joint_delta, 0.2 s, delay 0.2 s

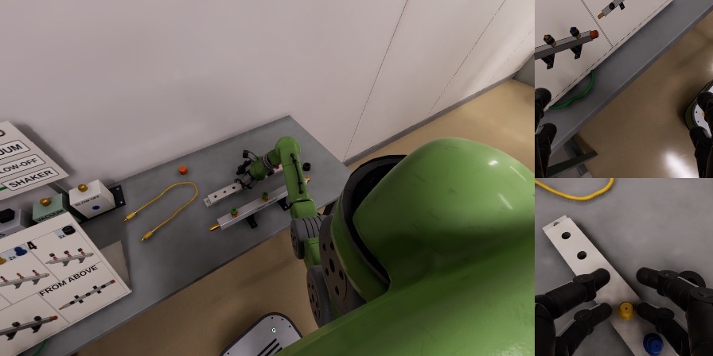R joints 29 -1 46 51 73 -102 46, 591 -294 42, 48 49 -73, 72 -70 0, 23, tips 18 -20 147, 18 19 147, -18 19 147, -18 -20 147. L joints 67 -31 71 69 99 -146 45, 346 431 109, 50 -35 -79, -73 -66 -18, 126, tips 18 74 147, 18 -74 147, -18 -74 147, -18 74 147. Torso joints 786. Base. Head -37 52. Camera 92 -46 746, 49 -37 -79, -60 -80 0

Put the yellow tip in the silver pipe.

R500503498498498502499494t500505500i500495500m500495500r500505500 B500500500
